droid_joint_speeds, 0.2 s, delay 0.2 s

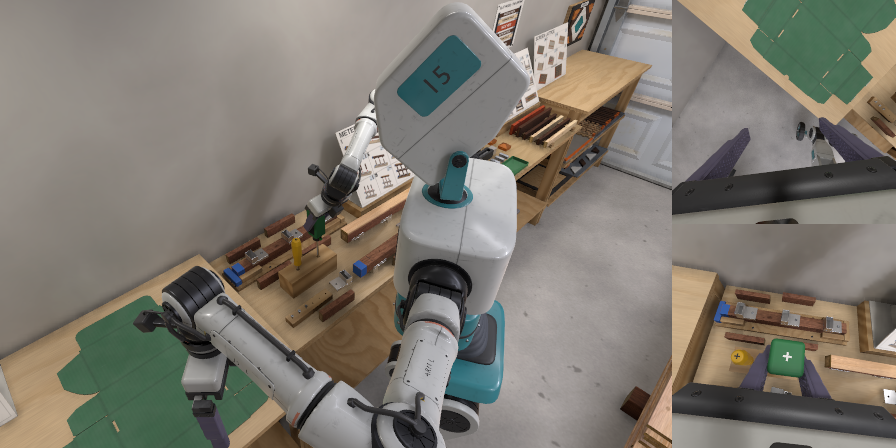R joints 107 36 -110 128 -111 89 -60, 443 -181 208, 44 -24 -87, -47 -88 0, 42. L joints 4 110 14 105 114 -101 38, 345 456 358, 0 0 -100, 33 -94 0, 128. Torso joints 357. Base. Camera 63 718 1020, 25 -72 -64, -95 -32 -1

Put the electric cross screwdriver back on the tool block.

[-0.18, -0.04, -0.13, -0.04, -0.24, -0.08, 0.10, 0.75, -0.03, 0.02, 0.01, -0.01, 0.01, 0.02, 0.00, 0.00, 0.000, 0.000, 0.000, 0.00]
